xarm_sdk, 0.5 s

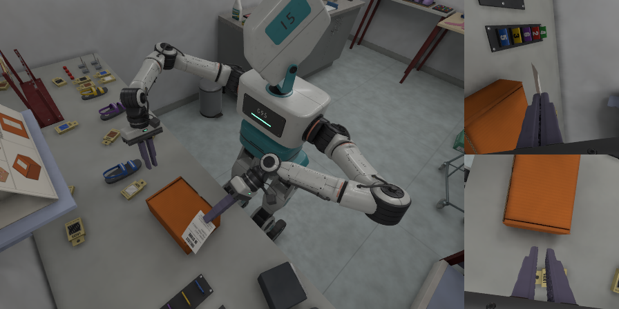R 543 -179 1019, 12 26 -96, 99 4 14, 14. L 530 140 1042, 81 -19 -56, 57 -2 82, 0. Base. Camera 728 393 1730, -48 -44 -76, -72 69 6
right.set_servo_cartesian([542.8, -179.0, 1019.2, 171.8, -14.7, 94.3])
right.set_gripper_position(90)
left.set_servo_cartesian([530.2, 139.7, 1041.8, 124.3, 5.2, 80.5])
left.set_gripper_position(3)
base.move(0.0, 0.0, 0.0)

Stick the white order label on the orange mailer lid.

right.set_servo_cartesian([542.6, -178.8, 1019.4, 171.8, -14.8, 94.3])
left.set_servo_cartesian([520.6, 24.3, 1028.6, 124.4, 5.6, 83.0])
left.set_gripper_position(28)
base.move(0.1, 0.0, 0.0)
